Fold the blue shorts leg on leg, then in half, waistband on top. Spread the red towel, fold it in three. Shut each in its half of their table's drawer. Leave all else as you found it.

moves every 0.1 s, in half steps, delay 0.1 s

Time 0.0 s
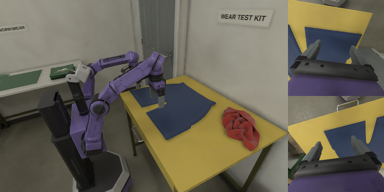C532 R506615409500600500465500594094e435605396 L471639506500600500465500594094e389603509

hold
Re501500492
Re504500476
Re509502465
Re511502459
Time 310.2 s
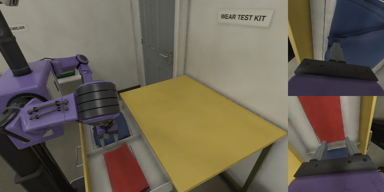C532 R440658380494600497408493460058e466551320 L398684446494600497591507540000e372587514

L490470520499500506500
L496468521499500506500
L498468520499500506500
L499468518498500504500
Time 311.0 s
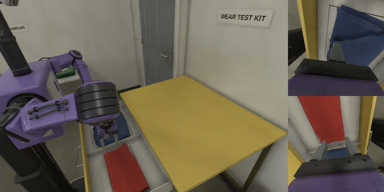C532 R440658380494600497408493460058e466551320 L396673452489599495591512540000e362579518

L503480510
L502488506
L501494504
hold
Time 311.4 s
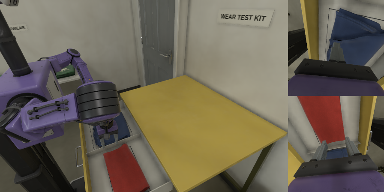C532 R440658380494600497408493460058e466551320 L396669454488599494591513540000e359577518

hold
hold
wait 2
B496500500
B486500500
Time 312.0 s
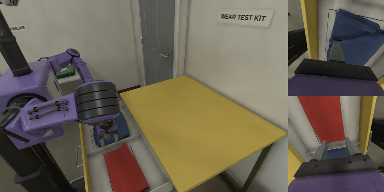C532 R440658380494600497408493460058e466551320 L396669455488599494591513540000e359577518

B471500500
L493498498500500500500 B457500500
B446500500
R492496496 B439500500
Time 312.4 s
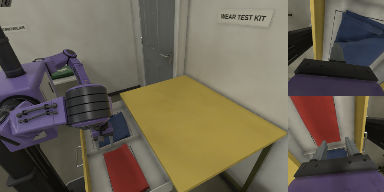C532 R432658376493600497408492460058e457551315 L388669451487599494591514540000e350577514

B437500500
B441500500
B449500500
B461500500
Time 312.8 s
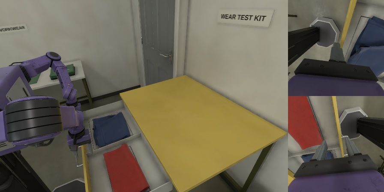C532 R408658365494600497408493460058e434551305 L364669440487599494591514540000e327577504

B475500500
hold
L507502502
hold
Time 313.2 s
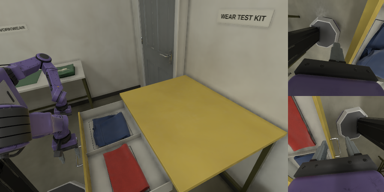C532 R397658360494600497408494460058e423551301 L353669435488599495591513540000e316577500

hold
hold
R485504504500500497495
R479512512504500495485
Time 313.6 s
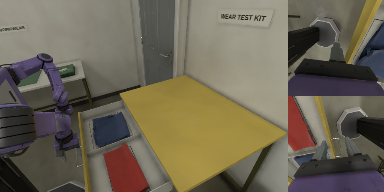C532 R398658361494600497408493460058e423551301 L354669436487599494591514540000e317577500

R464524523504500492500
R454532528506500488489
R443536534506500485500e514526593
R440536534508500484488e509536597
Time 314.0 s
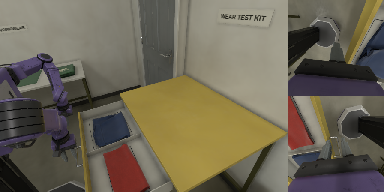C532 R393661364498600499408498460032e425552309 L354669436487599494591514540000e317577500

R443538534509500483500e505544598
R446542535509498483486e501552598
R453546537511498481500e491556603
R458550540511500479495e484566603
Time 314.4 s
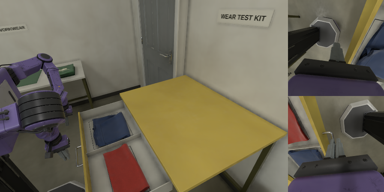C532 R383668370508600503409509460003e426558326 L354669436487599494591514540000e317577500

R469556542511500479500
R479560542511500479500
R489566539511500481500
R496566534509500483500
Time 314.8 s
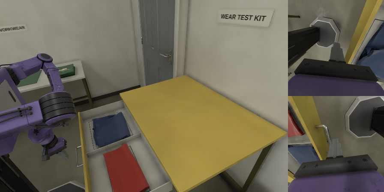C532 R377678377521597508411522461000e423570343 L354669436487599494591514540000e317577500

R501558527508500484500
R504546518506500488500
R505528509504500492500
hold
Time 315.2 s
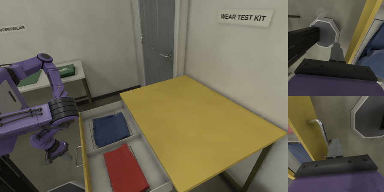C532 R377688382530595513413533462000e419580352 L354669436487599494591514540000e317577500

hold
hold
R504500502
R510500503500498500500
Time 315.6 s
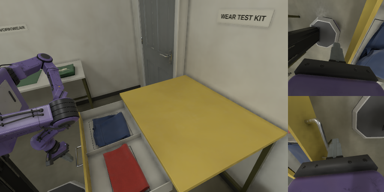C532 R377690382532594514414534463000e418581353 L354669436487599494591514540000e317577500

R515500506
R518500506e507500487
R519500508e509498485
R519500508e507494489
